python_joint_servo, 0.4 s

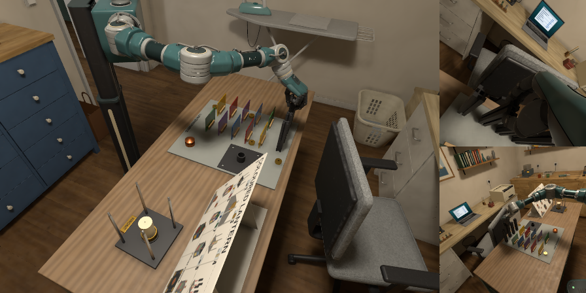R joints 91 46 -98 71 59 -65 67, 710 -323 160, 0 0 -100, 85 -53 0, 16, tips 16 31 124, 24 62 125, 7 62 125, -10 35 64, -21 39 54. Torso joints 741. Base. Camera 286 -1146 769, 11 71 -70, 99 -13 2
arm.servo_j([1.594, 0.795, -1.715, 1.238, 1.037, -1.137, 1.161])
arm.gripper.move(0.016)
arm.move_thumb(0.016, 0.031, 0.124)
arm.move_index(0.024, 0.062, 0.125)
arm.move_middle(0.007, 0.062, 0.125)
arm.move_ring(-0.010, 0.035, 0.064)
arm.move_little(-0.021, 0.039, 0.054)
torso.move(0.741)
base.move(0.000, 0.000, 0.000)

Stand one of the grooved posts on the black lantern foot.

arm.servo_j([1.743, 0.794, -1.680, 1.232, 1.125, -1.275, 1.060])
arm.gripper.move(0.001)
arm.move_thumb(0.018, 0.056, 0.115)
arm.move_index(0.021, 0.049, 0.121)
arm.move_middle(0.006, 0.049, 0.120)
